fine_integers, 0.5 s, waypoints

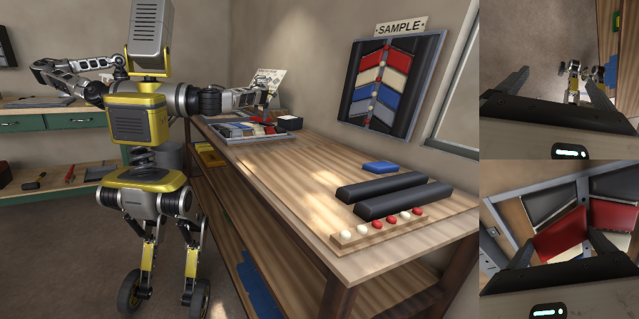R 572 -390 76, -6 -4 -100, -86 -51 7, 99. L 302 296 158, 0 0 -100, 0 -100 0, 110. Base. Camera -777 -447 364, 91 12 -39, 14 -99 3
57199,-39044,7617,26731,-15196,-532,9864,30196,29583,15766,-31412,3,-13,11000,0,0,0

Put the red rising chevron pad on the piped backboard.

57173,-39094,7358,26748,-15187,-514,8874,30189,29585,15764,-31420,5,-16,11000,1,-2,-3
